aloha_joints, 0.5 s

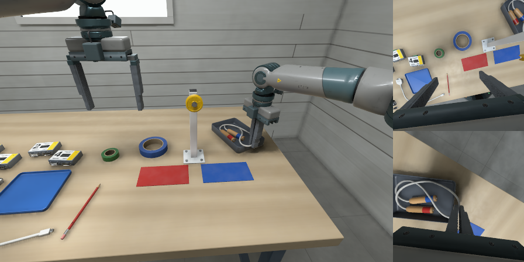R joints 106 27 -108 72 -74 84 -74, 731 -204 49, 0 0 -100, -90 -44 0, 5. L joints 130 35 -110 87 121 -97 48, 609 235 259, 0 0 -100, 0 -100 0, 128. Torso joints 571. Camera 146 2 468, 85 2 -53, 2 -100 0
[2.269, 0.616, -1.918, 1.516, 2.119, -1.686, 0.833, 1.00, 1.848, 0.471, -1.888, 1.259, -1.284, 1.465, -1.294, 0.04, 0.571]

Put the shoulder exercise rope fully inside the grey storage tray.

[2.269, 0.616, -1.918, 1.515, 2.119, -1.686, 0.833, 1.00, 1.824, 0.381, -1.882, 1.106, -1.265, 1.487, -1.279, 0.00, 0.571]
